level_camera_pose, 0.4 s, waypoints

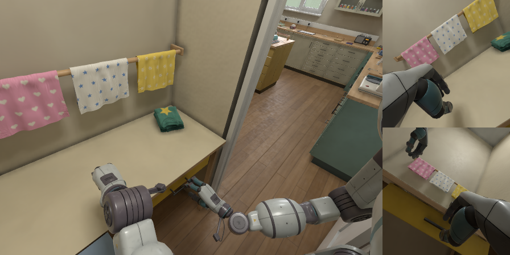R 85 778 521, -62 54 57, -39 -84 37, 28, tips 22 34 153, 30 82 155, 6 83 155. L -202 570 363, -24 94 25, 65 34 -68, 23, tips 21 -37 153, 29 -80 155, 6 -80 154. Base. Camera 1526, 7 61 79, 99 -12 0
R521694380438554557461416537028t500500500i500500500m500500500 L449642341476594525565534432023t500500500i500500500m500500500 B500500500

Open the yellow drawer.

R514700387438554557461416537028
